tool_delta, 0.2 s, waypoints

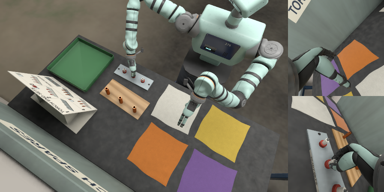R -54 980 629, -3 100 -3, 8 -2 -100, 10, tips 13 28 105, 17 51 105, 3 50 105. L 205 761 256, 0 100 0, 47 0 88, 81, tips 13 10 103, 18 -89 104, 3 -89 105. Base. Camera 1028, 2 91 42, 100 -2 0

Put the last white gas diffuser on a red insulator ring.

R500500499501501499507t500496500i500503500m500503500 L500500500500500500500
